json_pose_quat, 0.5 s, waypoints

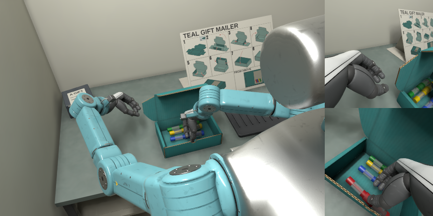R 484 89 888, -25 15 -96, 97 1 -25, 23, tips 16 25 125, 21 63 125, 4 63 124. L 606 256 965, -19 -68 -70, -97 24 2, 14, tips 15 -32 124, 21 -61 126, 4 -61 126. Base. Camera -176 326 1666, 73 -16 -67, -28 -96 -7
{"right": {"position": [0.484, 0.089, 0.888], "rotation": [0.143, -0.702, -0.697, 0.033], "gripper": 0.023, "thumb": [0.016, 0.025, 0.125], "index": [0.021, 0.063, 0.125], "middle": [0.004, 0.063, 0.124]}, "left": {"position": [0.606, 0.256, 0.965], "rotation": [0.309, 0.571, -0.725, 0.229], "gripper": 0.014, "thumb": [0.015, -0.032, 0.124], "index": [0.021, -0.061, 0.126], "middle": [0.004, -0.061, 0.126]}, "base": [0.000, 0.000, 0.000]}

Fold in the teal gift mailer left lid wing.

{"right": {"position": [0.482, 0.088, 0.875], "rotation": [0.153, -0.700, -0.696, 0.042], "gripper": 0.031, "thumb": [0.016, 0.024, 0.125], "middle": [0.003, 0.079, 0.128]}, "left": {"position": [0.603, 0.217, 0.965], "rotation": [0.307, 0.569, -0.726, 0.232], "gripper": 0.019, "thumb": [0.015, -0.030, 0.124], "index": [0.021, -0.063, 0.126], "middle": [0.004, -0.064, 0.126]}}
